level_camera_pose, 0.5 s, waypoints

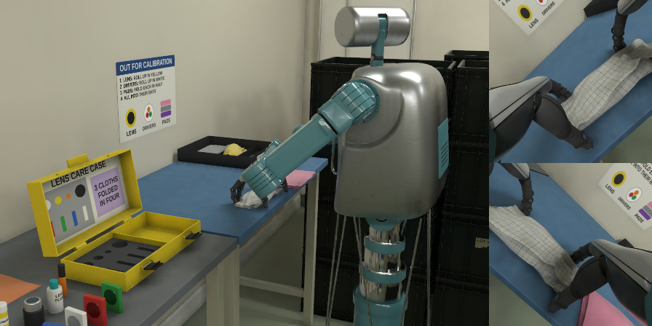R 104 625 1991, -4 100 -6, -95 -2 31, 92, tips 15 -7 125, 21 100 126, 4 100 126. L 26 625 1825, 1 100 7, 88 2 -48, 92, tips 15 7 124, 21 -100 125, 4 -100 125. Base. Camera 1462, 0 26 97, 100 -1 0
R526656748496600494405498531092t500500500i500500500m500500500 L506656706501600507588502452092t500500500i500500500m500500500 B500500500

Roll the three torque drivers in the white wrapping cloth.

R526657748496600494405498531088t500503500i500497500m500497500 L506657706501600507588502452082t500494500i500505501m500505500
